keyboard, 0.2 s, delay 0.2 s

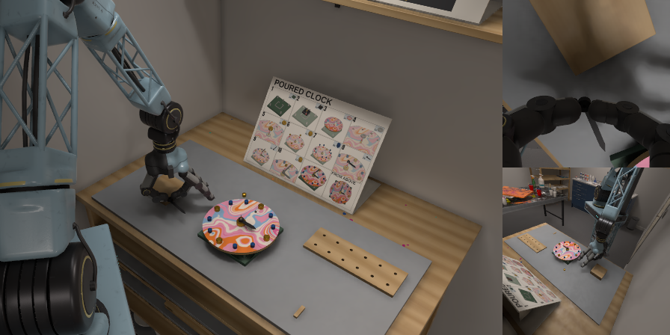R -213 857 1004, 0 100 0, 94 0 33, 6, tips 0 -17 158, 30 108 170, 0 12 160, -30 111 168. Camera 1778, 1 59 80, 100 -2 0

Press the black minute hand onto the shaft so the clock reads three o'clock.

> d35 r13 s16 q16 x6 index 0 -2 1 ring 0 -5 2
